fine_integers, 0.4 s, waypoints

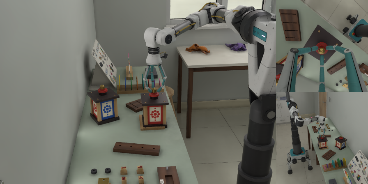R 399 -446 203, 0 0 -100, -9 100 0, 32, tips 0 -22 200, 20 12 199, -19 11 199. Base. Camera 554 1106 872, -4 -92 -40, -100 6 -3
39927,-44561,20340,-1392,31364,-58,3232,0,-2249,19960,1992,1154,19932,-1929,1093,19947,0,0,0

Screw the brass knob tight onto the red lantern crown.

39966,-44609,20314,-17505,26128,-82,3265,0,-2255,19956,1935,1079,19935,-1964,1103,19955,-2,-8,1
